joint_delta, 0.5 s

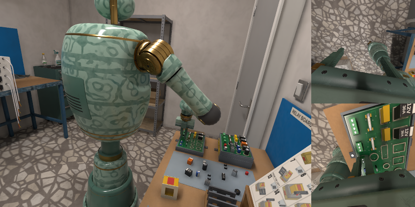R joints 36 39 -63 96 77 -98 59, 388 -216 42, 0 0 -100, 35 -94 0, 12. L joints 106 80 -82 107 155 -141 84, 365 436 439, 0 -1 -100, 0 -100 1, 110. Torso joints 463. Base. Camera -448 -634 554, 74 59 -32, 64 -77 7

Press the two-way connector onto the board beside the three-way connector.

R495498499497487509497515 L499500500500499501499500 B500500500
